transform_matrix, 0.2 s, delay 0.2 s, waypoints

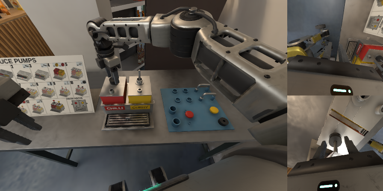R 544 1 939, -1 0 -100, -90 -43 1, 58. L 280 200 1031, 0 0 -100, 92 -38 0, 22. Base. Head -17 49. Camera 115 -23 1267, 63 -19 -75, -29 -96 0
right matrix: 0.427 -0.904 -0.007 0.544 -0.904 -0.427 -0.002 0.001 -0.001 0.007 -1.000 0.939; gripper: 0.058
left matrix: 0.385 0.923 -0.001 0.280 0.923 -0.385 -0.002 0.200 -0.003 0.000 -1.000 1.031; gripper: 0.022
base: 0.000 0.000 0.000
head: -0.299 0.851

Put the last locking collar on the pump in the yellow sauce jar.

right matrix: 0.424 -0.906 -0.004 0.544 -0.906 -0.424 -0.003 0.001 0.001 0.005 -1.000 1.009
left matrix: 0.377 0.926 -0.003 0.280 0.926 -0.377 -0.001 0.200 -0.002 -0.002 -1.000 1.032
